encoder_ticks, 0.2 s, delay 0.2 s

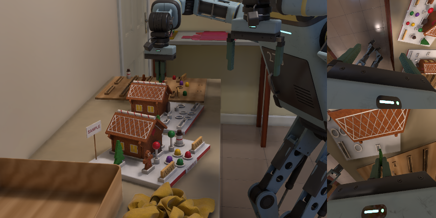R joints 131 49 -110 109 -82 80 2, 478 -250 117, 1 0 -100, 82 -58 1, 7. L joints 147 58 -100 118 -66 98 -80, 401 272 265, 0 0 -100, 64 -77 0, 110. Torso joints 435. Base. Camera 920 1105 501, -30 -89 -34, -95 32 -1
3540,2610,795,3284,1121,2961,2067,7,3724,2710,907,3388,1300,3165,1132,110,435,0,0,2048

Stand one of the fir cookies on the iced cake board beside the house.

3512,2586,791,3287,1098,2937,2124,8,3725,2710,907,3389,1300,3165,1132,110,435,0,0,2048
